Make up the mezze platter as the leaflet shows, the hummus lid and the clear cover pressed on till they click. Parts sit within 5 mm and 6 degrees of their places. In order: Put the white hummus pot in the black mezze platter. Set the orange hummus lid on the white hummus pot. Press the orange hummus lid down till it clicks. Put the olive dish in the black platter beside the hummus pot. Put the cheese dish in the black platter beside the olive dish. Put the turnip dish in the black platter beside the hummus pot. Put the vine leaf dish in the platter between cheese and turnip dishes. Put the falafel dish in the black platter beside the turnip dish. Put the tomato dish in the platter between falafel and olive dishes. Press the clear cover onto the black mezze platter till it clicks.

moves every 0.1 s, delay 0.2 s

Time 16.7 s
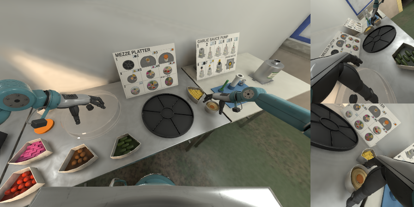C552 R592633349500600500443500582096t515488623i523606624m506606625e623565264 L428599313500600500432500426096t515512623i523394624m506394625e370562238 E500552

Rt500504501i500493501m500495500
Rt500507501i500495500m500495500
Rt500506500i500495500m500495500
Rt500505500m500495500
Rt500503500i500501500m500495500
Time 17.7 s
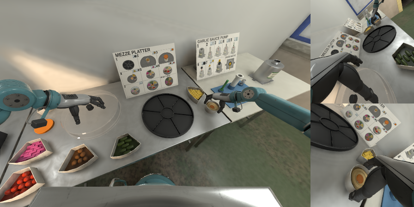C552 R592633349500600500443500582079t516500624i524596625m506593625e623565264 L428599313500600500432500426096t515512623i523394624m506394625e370562238 E500552

Rt500517501i499492501m500495500
Rt500517501i499492501m500493500
R500497500t500516500m500492499
R500491501
R500482501
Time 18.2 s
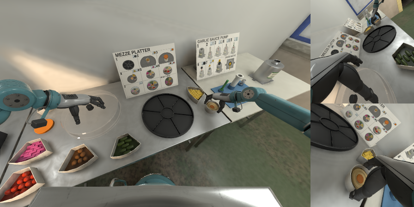C552 R592633349500600500443500582074t515503625i524593626m506592625e623564264 L428599313500600500432500426096t515512623i523394624m506394625e370562238 E500552

R500475500e506487500
R500473500
R500474500
R500479500
R500484500
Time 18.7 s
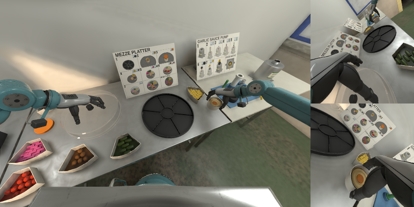C552 R592621349500600500443500582073t515504625i524593626m506591625e626559263 L428598313500600500432500426096t515512623i523394624m506394625e370562238 E500552

R500491500
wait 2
R500499500
hold
R498499500
R491499499500497500500
R480500498500493500500
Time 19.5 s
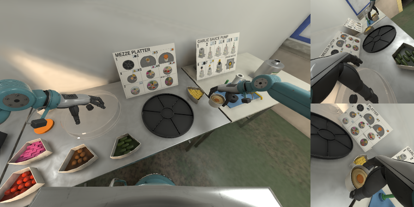C552 R592616349500600500443500582073t515504625i524593626m506591625e626557262 L428598313500600500432500426096t515512623i523394624m506394625e370562238 E500552

R467500496500489500500
R458500495500486501500
R452499495500484501500
R450499495500483501500e486506519
R449500495500483501500
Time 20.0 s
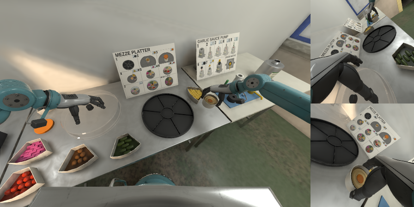C552 R577617347499600500429499570073t515504625i524593626m506591625e622561267 L428599313500600500432500426096t515512623i523394624m506394625e370562238 E500552

R450500494500483501500
R450500494500483501500
R450499494500483501500
R450499495500483501500
R450500495500483500500
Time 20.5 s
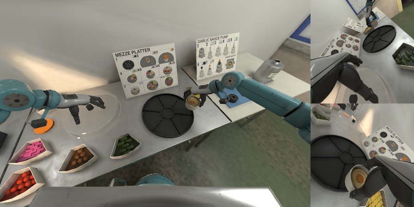C552 R550617344498600500411498545073t515504625i524593626m506591625e612565278 L428599313500600500432500426096t515512623i523394624m506394625e370562238 E500552

R450501494500483500500e469504524
R453503495500483501500e468503522
R464511496500487501500
R477519497500493501500
R490520499500497500500
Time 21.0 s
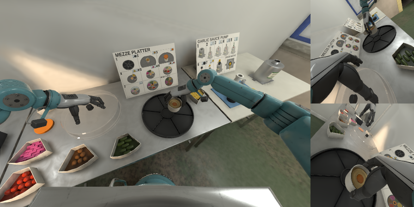C552 R524618341497600499401497515073t515504625i524593626m506591625e596568289 L428599313500600500432500426096t515512623i523394624m506394625e370562238 E500552

R497516500
R500509500
hold
R500499500
hold
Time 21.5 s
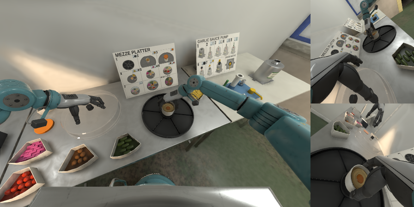C552 R520626341497600499401497511073t515504625i524593626m506591625e593571289 L428599313500600500432500426096t515512623i523394624m506394625e370562238 E500552

hold
R500503500
R501508500
R501510499
R500510499
R500509500
R500507500
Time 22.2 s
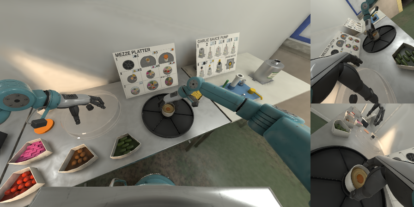C552 R520629341497600499401497511073t515504625i524593626m506591625e592573289 L428599313500600500432500426096t515512623i523394624m506394625e370562238 E500552

R500503500
hold
hold
R500500500t500507500i500497500m500496500 L493501500500497500500
R500499500t499500500i500499500m500499500 L484503501500494500500
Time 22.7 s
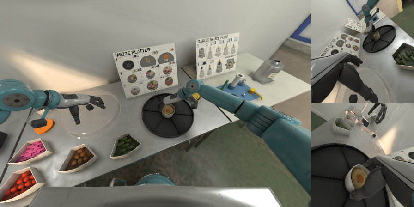C552 R520632341497600499401497511073t515504625i524593626m506591625e592574288 L428599313500600500432500426096t515512623i523394624m506394625e370562238 E500552

R500491500t500499500i500501500m500501500 L474505501500489500500
R500480500t500499500i500502500m500502500 L466506502500485500500
R500466500t500499500i500503500m500503500 L461507502500483500500
R502458499500501500500t500498500i500503500m500503500 L458508502500482500500
R510459495500504500500t500491500i500506500m500510500e521480499 L457509502500482501500
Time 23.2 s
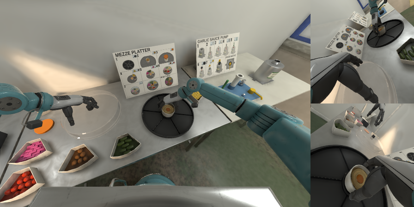C552 R520626341497600499401497511078t515501625i524595626m506593625e593571289 L415601313500600500447500415096t515512623i523394624m506394625e368559229 E500552

R521466489500508500500t500488499i500509499m500512500 L457509502499482501500
R533476482500513500500 L458508502500482501500
R541484478500516499500 L458507502500482501500
R545489475499517499500 L458508502500481500500
R545490476499517500500t500499500 L457508503500481500500
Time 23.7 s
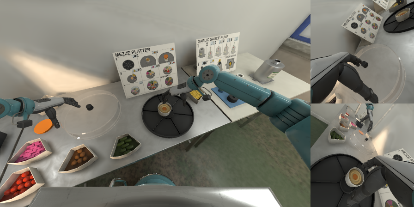C552 R531608335498600500403498525096t515489623i524604625m506606625e610562281 L393605314500600500477500403096t515512623i523394624m506394625e371567221 E500552

R545490476499517499500 L457508503500482501500
R544489476500518499500 L458508503500482501500
R544490476500517499500 L458508503500482501500
R543490477499516500500 L458508503500482500500
R538491480499514500500 L458508502500482500500
